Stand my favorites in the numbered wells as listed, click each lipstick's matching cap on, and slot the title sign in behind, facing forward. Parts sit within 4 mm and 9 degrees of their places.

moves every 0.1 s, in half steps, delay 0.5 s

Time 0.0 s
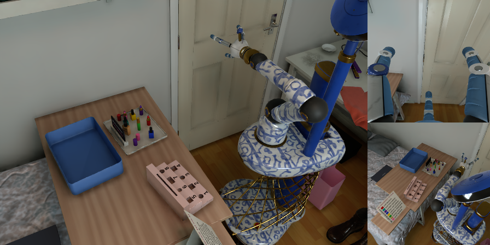C544 R552709609455512589584540537142t500418647i571541647m429541647e620705482

hold
R500498500t500506500i495497500m505497500
R500492500t500512500i490494500m510494500
R500492500t500511500i490494500m510494500
Rt500509499i491495499m509495499
R500498500t500506500i491495500m509495500
Rt500505500i490495500m510495500
Rt500506500i490494500m510494500
Rt500507500i496498500m504498500 B500499500
Rt500508500i496498500m504498500 B503491500
Rt500508500i497498500m503498500 B508478500
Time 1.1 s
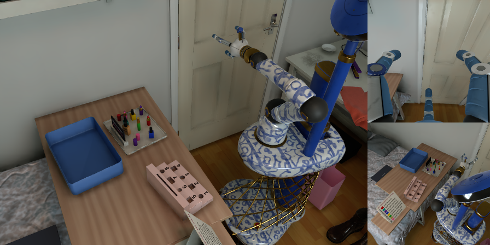C544 R552708609455512589584540537121t500431647i559534647m441534647e620705482

Rt500499500i495497500m505497500 B513464501
Rt500508500i483490498m517490498 B516454501
Rt500501500i500499500m501500500 B517451500
Rt500503500i499499500m501499500 B515455500
Ri508504501m492504501 B512464501
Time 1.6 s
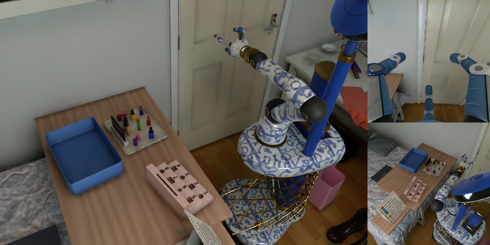C544 R552707609455512589584540537098t500441647i549528647m451528647e619705483

Ri504503500 B508478501
hold
hold
hold
hold
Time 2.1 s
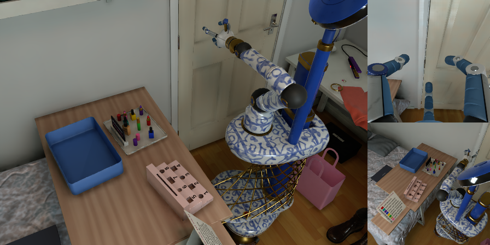C544 R536708630455512589584540537083t500447647i542524647m459524647e605705503

hold
hold
hold
hold
hold
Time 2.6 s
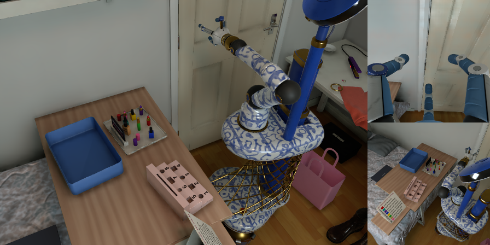C544 R533708633455512589584540537089t500446647i545526647m454526647e601705507

R497500504499498498500
R493500508497496495500
R486502516494492492500
R478504523492486488500
R467508528490482485500
R451516528487478484500
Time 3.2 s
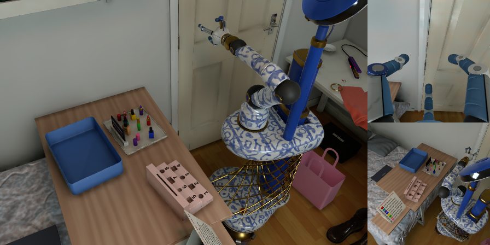C544 R533708634455512589584540537089t500446647i546527647m454526647e601705507

R429524523483472484500e516440600
R405534513479464486500e507440618
R380546495477458485500e496442631
R359558472477456485500
R345570449477454485500
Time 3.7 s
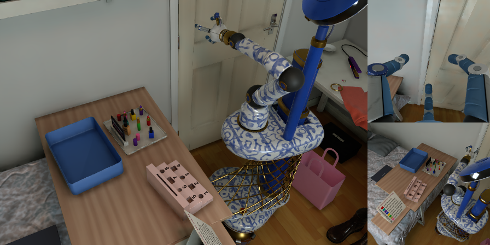C544 R528709638448521583583535543090t500446647i546527647m454526647e606696519

R338582426476452483500
R346592407478454480500
R354600389483454480500
R371602378485458481500e390512557
R388602371490460480500e389520533
